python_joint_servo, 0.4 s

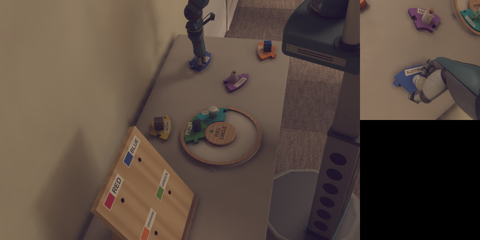R joints 2 78 73 28 -135, 611 -52 920, 41 -44 -80, -55 58 -60, 40, tips 15 15 124, 23 68 96, 5 71 100. Torso joints 935. Base. Camera -274 1238 2039, 45 -56 -70, -83 -55 -9
arm.servo_j([0.032, 1.370, 1.281, 0.492, -2.354])
arm.gripper.move(0.040)
arm.move_thumb(0.015, 0.015, 0.124)
arm.move_index(0.023, 0.068, 0.096)
arm.move_middle(0.005, 0.071, 0.100)
torso.move(0.935)
base.move(0.000, 0.000, 0.000)

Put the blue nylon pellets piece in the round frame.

arm.gripper.move(0.021)
arm.move_thumb(0.015, 0.035, 0.123)
base.move(0.000, 0.000, -0.001)
